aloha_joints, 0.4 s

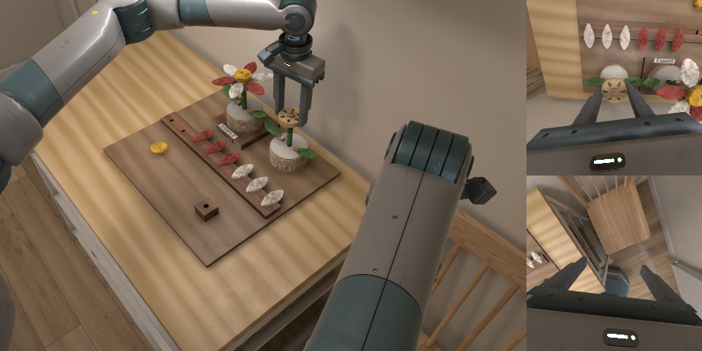R joints 109 5 -94 64 -73 96 -121, 681 29 277, 0 0 -100, 0 -100 0, 128. L joints 105 63 -103 78 96 -92 -119, 629 555 160, 0 0 -100, -73 68 0, 57. Torso joints 622. Base. Camera 495 -268 862, 6 67 -74, 100 -8 0
[1.833, 1.091, -1.799, 1.358, 1.681, -1.599, -2.069, 0.45, 1.895, 0.084, -1.633, 1.110, -1.267, 1.682, -2.109, 1.00, 0.622, 0.000, 0.000, 0.000]

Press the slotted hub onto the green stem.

[1.813, 1.094, -1.800, 1.360, 1.676, -1.580, -2.070, 0.31, 1.894, 0.083, -1.633, 1.107, -1.268, 1.683, -2.110, 1.00, 0.622, 0.000, 0.000, 0.000]
